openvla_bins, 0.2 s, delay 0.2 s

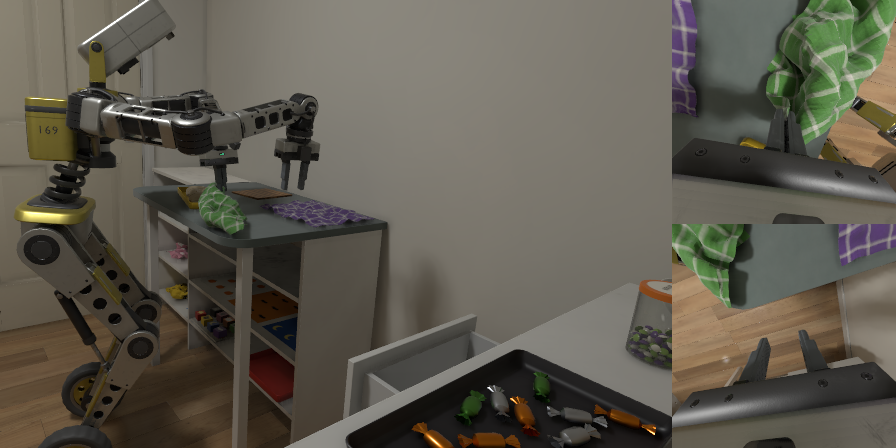R -116 -105 1233, -16 94 32, 81 -6 58, 41. L -364 -116 1461, 6 98 18, -77 16 -62, 3. Base. Camera 1142, 7 -97 -23

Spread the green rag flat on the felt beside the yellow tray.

127 125 144 125 126 124 94 115 139 146 132 124 137 0 128 128 128
